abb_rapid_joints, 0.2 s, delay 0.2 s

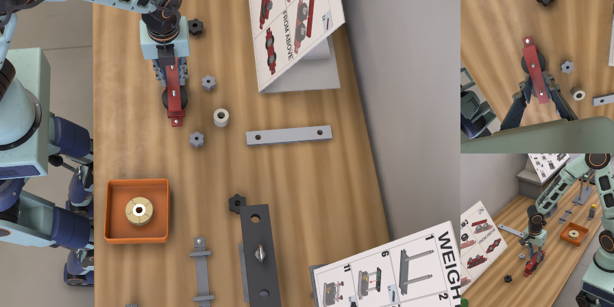R joints 24 22 46 130 -27 37 -48, 374 104 55, 1 0 -100, 100 0 1, 27. Torso joints 375. Base. Camera 426 -569 1183, 5 39 -92, 100 -10 1
MoveAbsJ [24.2,22.0,46.4,130.1,-27.3,36.9,-47.5], vmax, fine, tool0;
g_MoveTo 27.4;
Set_torso [375.3];
Set_base [0.0,0.0,0.0];

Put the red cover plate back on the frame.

MoveAbsJ [24.1,22.3,46.3,130.0,-27.4,36.8,-47.5], vmax, fine, tool0;
g_MoveTo 42.6;
Set_base [0.0,0.1,0.0];
